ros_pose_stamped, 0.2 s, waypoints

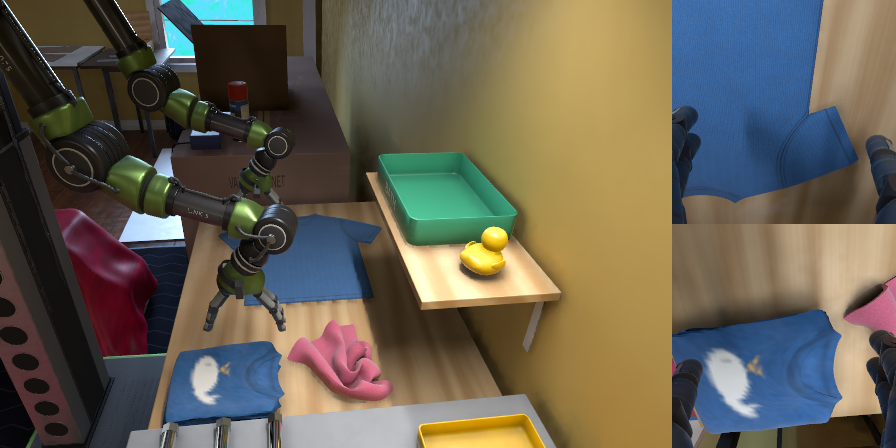R 474 -317 115, -1 0 -100, 100 0 -1, 126, tips 0 -75 146, 12 74 147, -12 74 147. L 483 111 116, -1 0 -100, -100 0 1, 126, tips 0 75 145, 12 -74 147, -12 -74 147. Base. Camera 571 -1029 776, 10 85 -51, 99 -10 2
right_pose: {position: {x: 0.4744, y: -0.3166, z: 0.1150}, orientation: {x: -0.707, y: -0.707, z: 0.002, w: 0.003}}
right_gripper: {position: 0.1261}
right_thumb: {thumb_x: 0.0000, thumb_y: -0.0749, thumb_z: 0.1456}
right_index: {index_x: 0.0115, index_y: 0.0736, index_z: 0.1467}
right_middle: {middle_x: -0.0115, middle_y: 0.0736, middle_z: 0.1467}
left_pose: {position: {x: 0.4827, y: 0.1105, z: 0.1160}, orientation: {x: 0.707, y: -0.707, z: -0.003, w: 0.002}}
left_gripper: {position: 0.1261}
left_thumb: {thumb_x: 0.0000, thumb_y: 0.0752, thumb_z: 0.1454}
left_index: {index_x: 0.0115, index_y: -0.0741, index_z: 0.1465}
left_middle: {middle_x: -0.0115, middle_y: -0.0741, middle_z: 0.1465}
base: {forward: 0.0000, left: 0.0000, turn_left: 0.000}

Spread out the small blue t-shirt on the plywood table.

right_pose: {position: {x: 0.4711, y: -0.3167, z: 0.1165}, orientation: {x: -0.707, y: -0.707, z: 0.000, w: 0.001}}
left_pose: {position: {x: 0.4794, y: 0.1105, z: 0.1171}, orientation: {x: 0.707, y: -0.707, z: -0.002, w: 0.001}}
base: {forward: 0.0215, left: 0.0010, turn_left: 0.017}
